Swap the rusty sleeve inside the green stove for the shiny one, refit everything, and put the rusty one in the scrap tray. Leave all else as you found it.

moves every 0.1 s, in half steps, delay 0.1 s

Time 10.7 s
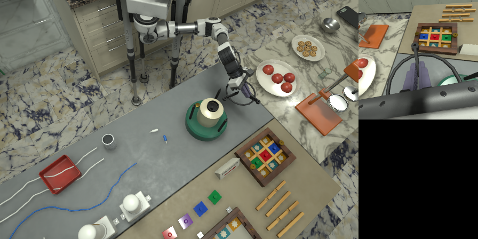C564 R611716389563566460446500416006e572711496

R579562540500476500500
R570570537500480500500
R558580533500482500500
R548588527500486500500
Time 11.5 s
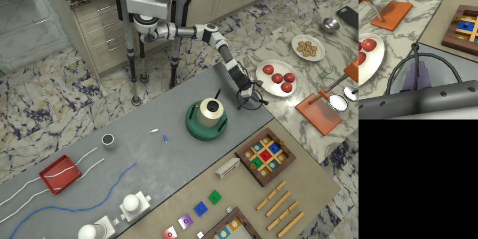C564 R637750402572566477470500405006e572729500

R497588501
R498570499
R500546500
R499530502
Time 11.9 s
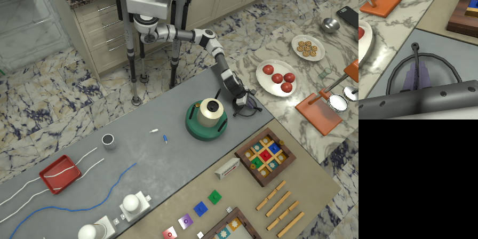C564 R637769402572566478470500405006e570739501

R499512502
hold
hold
R500502500502500501528
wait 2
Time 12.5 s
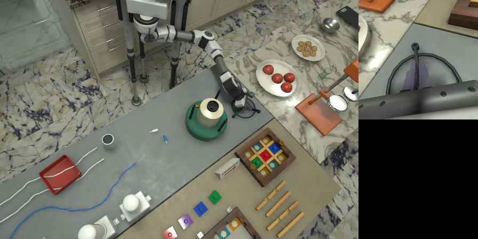C564 R637773402572566478470500405006e569741501

R500502500499500502500
hold
hold
hold
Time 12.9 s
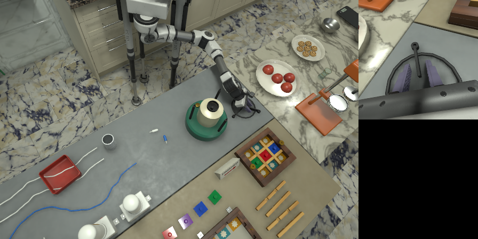C564 R637774402571566477470500405034e569741501

hold
R500486500
R500462500
R498434499
R494412498
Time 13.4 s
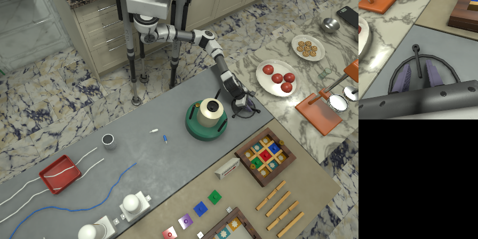C564 R637770402571566478470500405034e570740501

R487398495500504500540e510442501
R475396493500508500540
R462402489500510500540
R448408484500512500540
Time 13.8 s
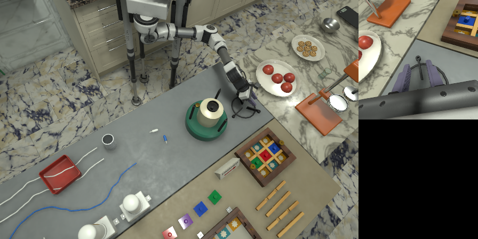C564 R634750401571566476467500405034e571729501

R436416482501516498540
R427426479499520497534
R419436478498522499500
R413444476500522500500
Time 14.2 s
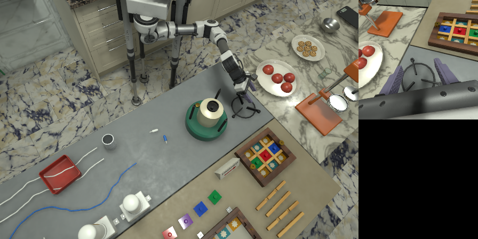C564 R621731398568565467457500410075e572720502

R407450474500524500500
R404456471500526500500
R402462472500526500500
R400464472498526499500
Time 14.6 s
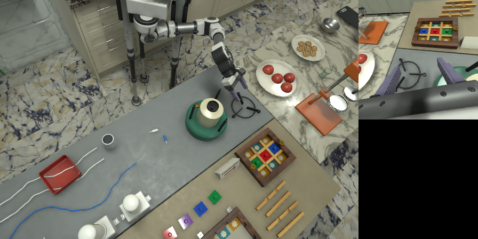C564 R601720392561565456441500419081e572716501

R399464474498526499500
R399466474500526500500
R401482474500526500500
R407504474500524500500
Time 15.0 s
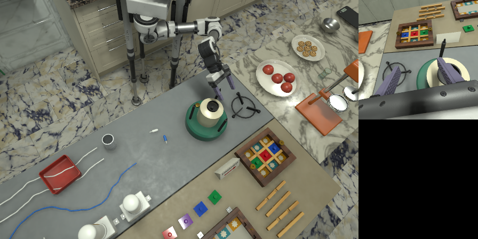C564 R579712387552564444427500432081e572712498

R431524480498518499500
R462540489498510499500
R484536497500504500500
R496518499
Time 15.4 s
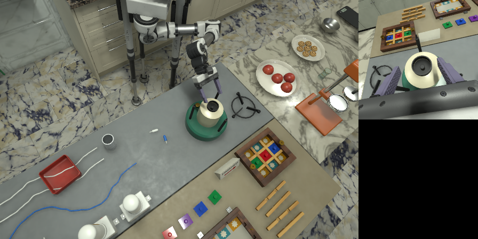C564 R564716383545564437419500442081e573714495

R500504500
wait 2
R500500500
R501504498
R509518486
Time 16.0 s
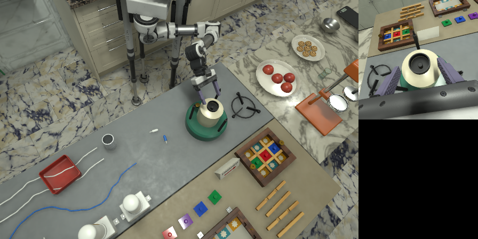C564 R564719382544564437418500442081e573716495

R517534474
R518536472
R514528479
R508516488
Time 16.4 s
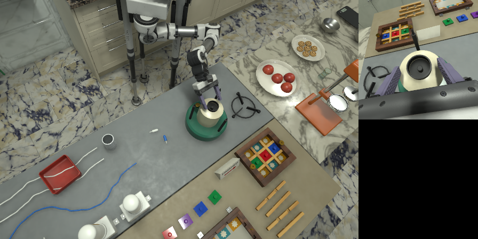C564 R566724378544564437418500442081e573719493

hold
hold
R499498502500502500467
hold
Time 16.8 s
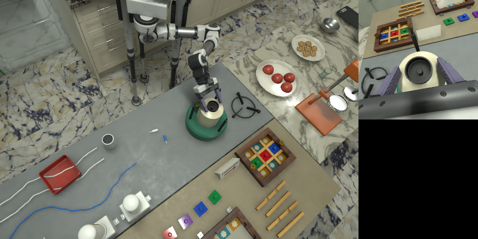C564 R567726377544564437418500442081e573720492

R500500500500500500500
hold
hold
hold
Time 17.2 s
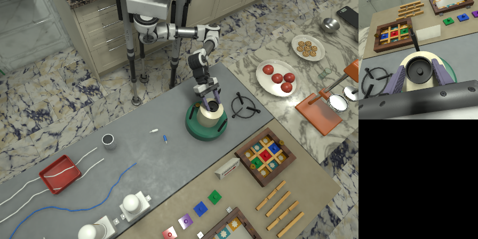C564 R567726377544564437418500443058e573720492

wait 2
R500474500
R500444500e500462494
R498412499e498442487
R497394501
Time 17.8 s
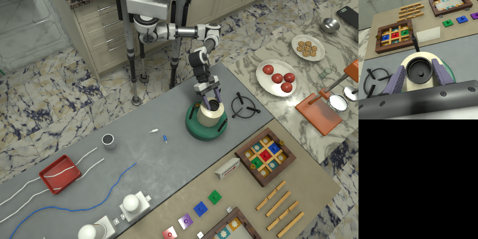C564 R567721377544564437418500443058e573716491

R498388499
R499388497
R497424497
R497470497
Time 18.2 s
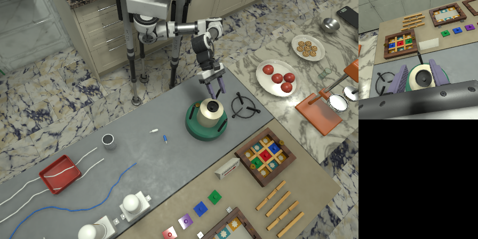C564 R567697377544564437418500443048e571702487

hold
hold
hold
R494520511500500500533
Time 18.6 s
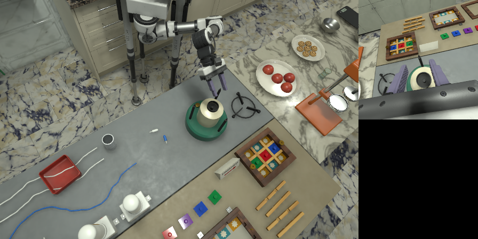C564 R567693376544564437418500443048e571700486

R488544523
R482568534
R476578538
R480572533
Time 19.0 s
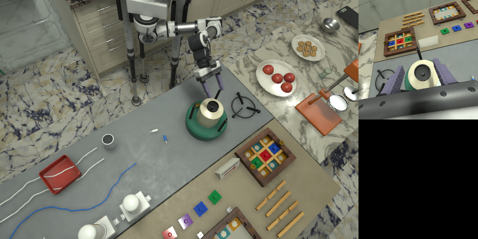C564 R564704382544564437418500443071e572705490

R485552525
R491528514
hold
hold
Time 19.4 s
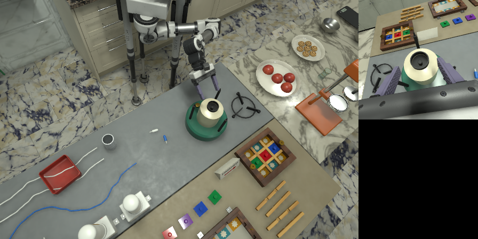C564 R561713386544564437418500443081e572712496

hold
R509518486
R520536473
R525548464
R525546464
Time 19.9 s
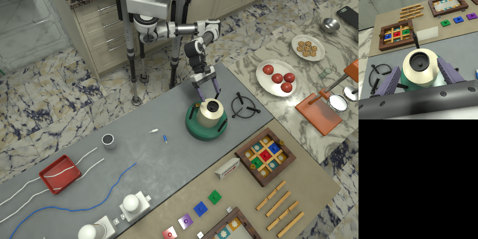C564 R564718382544564437418500443081e573716494

R521540471
R514528479
R508514490
hold
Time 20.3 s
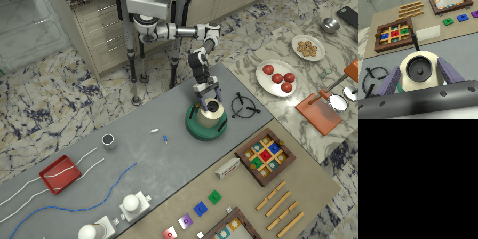C564 R567726377544564437418500443081e573719492

R500500500
R500500500498500499467
hold
hold
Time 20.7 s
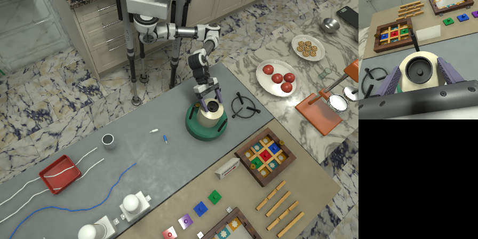C564 R567726376544564437418500443081e573720492

hold
hold
hold
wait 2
R500472500
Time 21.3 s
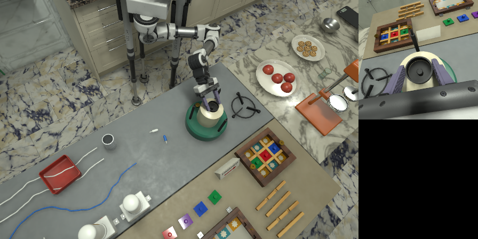C564 R568726377544563437418500443058e573720492

R500442500
R498412499
R499394502
R497384501500500500500
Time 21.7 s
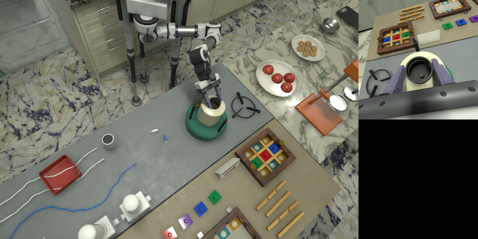C564 R568716376544564437418500443058e573713490

R496384499
R489388488
R481398474498502499500
R464428452498504499500
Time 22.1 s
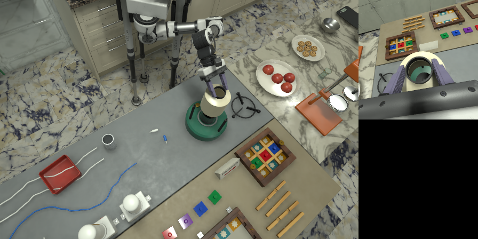C564 R567691376544564437418500443058e571699484

R450464430498504499500
R441504418499504497500
R440532416498504499500
R443550419500506500500
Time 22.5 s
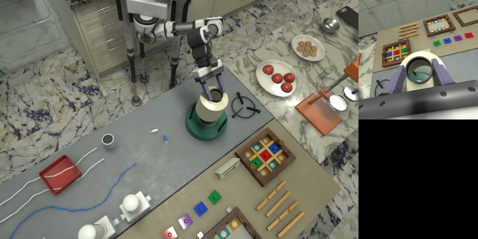C564 R557683362542564436416500445058e566689470

R444560423500506500500
R447568427
R450574432498504499500
R455580436500506500500
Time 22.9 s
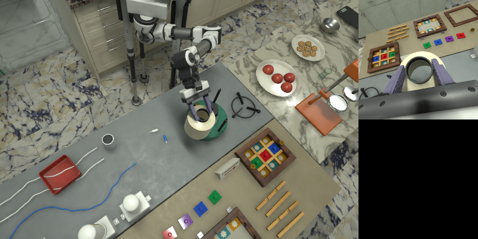C564 R545695345540564434415500448058e563692456

R457588441
R463594449500502500500
R468598457498502499500
R476602466500504500500
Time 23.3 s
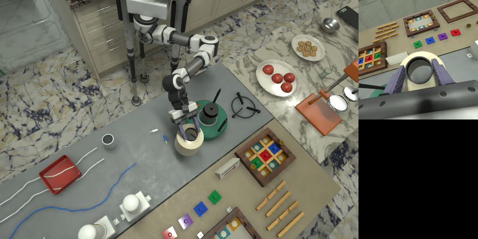C564 R536714332539564433413500450058e560699445

R483606475
R490596486
R494578494
R498554499
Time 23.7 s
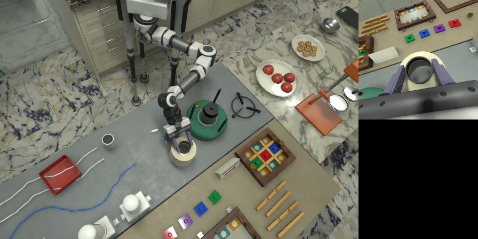C564 R532736326537564433412500452058e559710440

R499532502
R501514503
hold
R500500500500500500500
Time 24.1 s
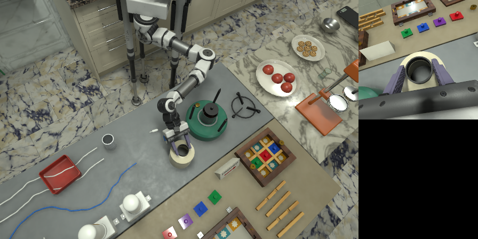C564 R531744326537564432412500452058e560715440

hold
R500502500500500500522
hold
hold
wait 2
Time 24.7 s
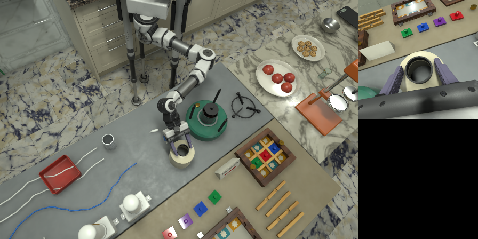C564 R531744326537564432412500452075e560715440

hold
R500494500
R500474500
R501448503500500500460
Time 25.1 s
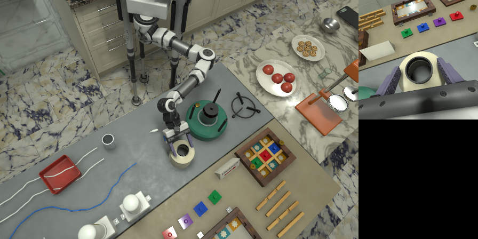C564 R531743326537564432412500452080e560715440

R510426520500498500460
R520416539500498500460
R535428563502498501460
R547450580502496501471
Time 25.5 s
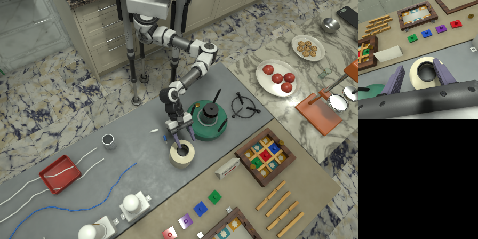C564 R536726334538564433413500451049e562706447

R552468590501494503500
R552480594503494503500
R554484595504494501500
R554484595504494501500
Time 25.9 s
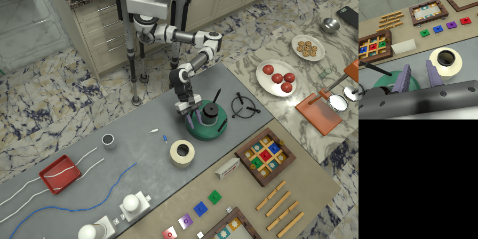C564 R545721351540565435415500448034e568705461

R554486595e518500601
R554488595502496501500e512502601
R555494593504494501500e508514598
R550506587504494501500e503522590
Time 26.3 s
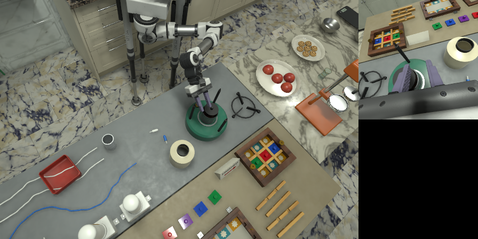C564 R557717372541566437417500445034e572706482

R536524561502496501500
R519534532
R507526511
R501510503
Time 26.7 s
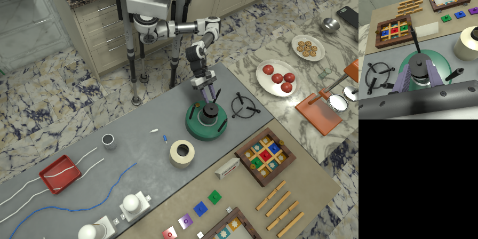C564 R563722383542567439418500443034e572711497

hold
hold
R512520485
R521540471
R521544469
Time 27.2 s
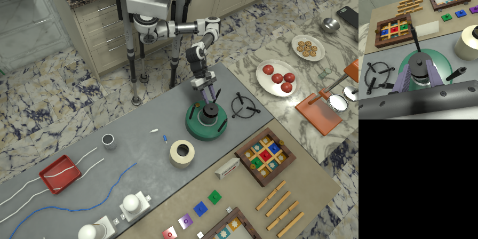C564 R564724382542567439418500443034e572713497

R515532475
R509516486
hold
hold
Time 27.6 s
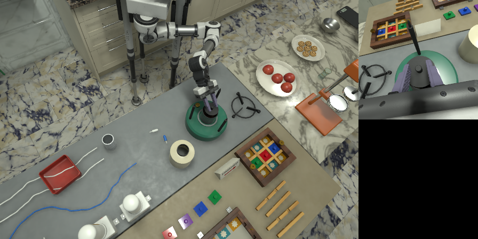C564 R568731377542567439418500443034e573716494

R499500502500498500466
hold
hold
hold
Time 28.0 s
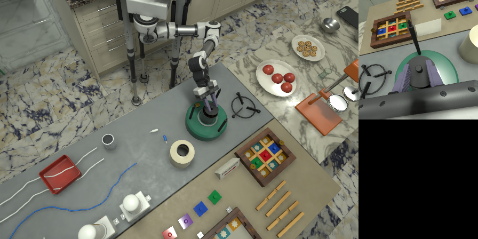C564 R568731377543567440418500442034e573716494

hold
hold
hold
hold
R500478500
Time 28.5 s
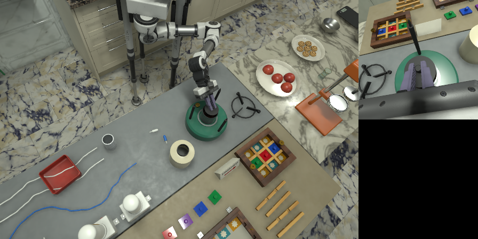C564 R568731377543567440418500442013e573716494

R496452499
R480428497500502500500
R458416494
R429426490500504500500
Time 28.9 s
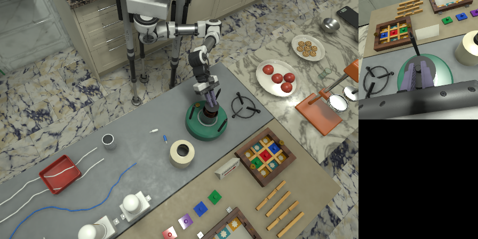C564 R565720377542567439418500443013e573711492

R405446486500506500500
R393468486500506500500
R389482485500504500500
R391504484500504500500
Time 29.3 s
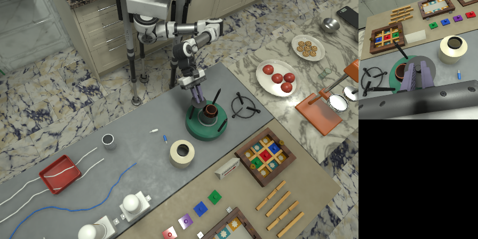C564 R544710374540567438416500446013e571700481

R397526486500506500500
R421560490
R448588492
R474606495500502500500
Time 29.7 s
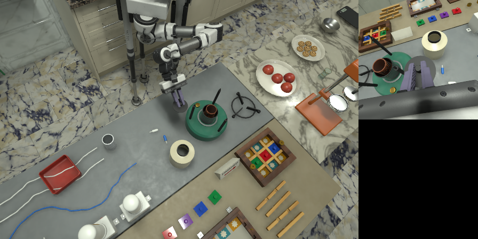C564 R525718371539567437415501448013e568696468

R491610497
R500612500
R502614501
R500614500e508552501
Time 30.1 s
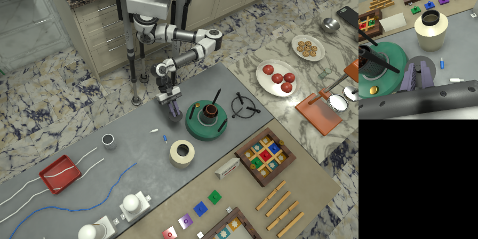C564 R523742371538567436414500449013e569706465

R500610500e503548497
R499596502
R499580502
R502556501
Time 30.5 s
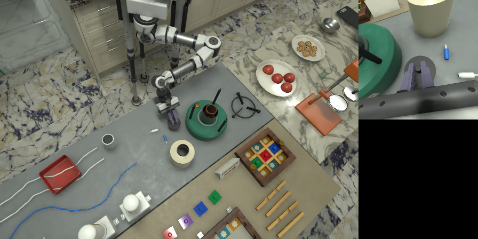C564 R523765371538567436414500449013e570717465

R500534500
R500516500
hold
hold
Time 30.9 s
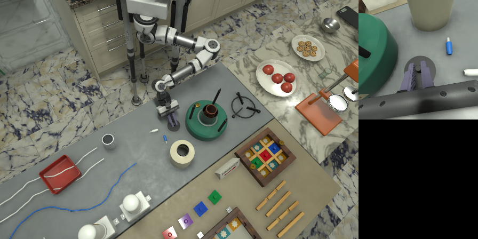C564 R523771371538567436414500449013e570722465

R500500500500500500500
hold
hold
hold
R500500500500500500521
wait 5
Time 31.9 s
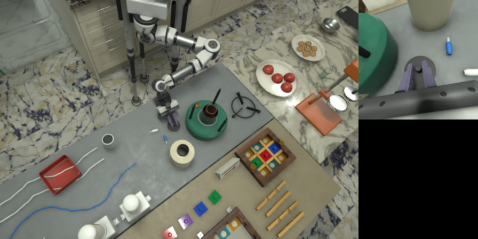C564 R523771371538567436414500449025e570722465

hold
hold
R500492500
R500470500502500501500
R499442502502500501540
